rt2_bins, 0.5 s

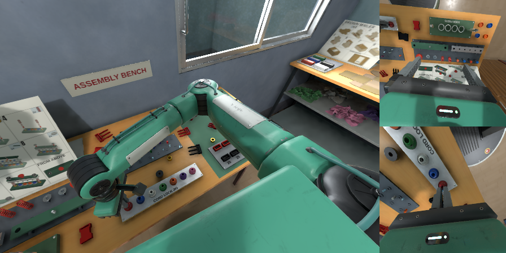R 337 105 57, 0 -1 -100, -95 33 0, 5. L 386 401 286, -1 0 -100, 0 100 0, 110. Base. Camera 126 -31 570, 61 -29 -74, -42 -91 0

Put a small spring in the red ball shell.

0 128 128 123 128 128 128 242 128 128 128 128 128 128 0 128 128 128
